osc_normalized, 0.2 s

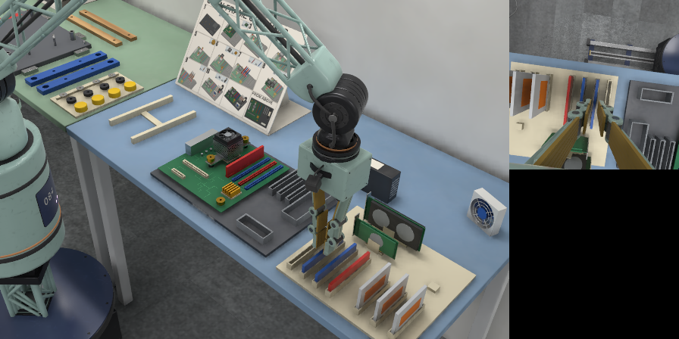R 847 -310 853, 0 0 -100, -71 70 0, 18. Base. Camera 700 -1223 1744, 0 79 -61, 100 1 1

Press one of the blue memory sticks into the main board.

[0.003, 0.000, -0.074, 0.000, 0.000, 0.000, 0.80, 0.000, 0.000, 0.000]
